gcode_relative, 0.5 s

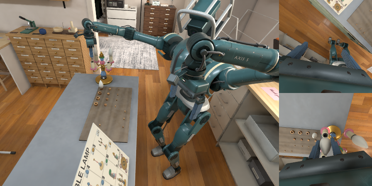R 557 -451 262, 1 0 -100, -11 -99 0, 33. L 370 348 402, 0 0 -100, 0 -100 0, 110. Base. Camera 688 653 763, -34 -71 -62, -92 40 5

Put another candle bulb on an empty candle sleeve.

T1 G91 G1 X1.1 Y-0.3 Z-6.4 A0.0 B0.0 C0.0 S0.0
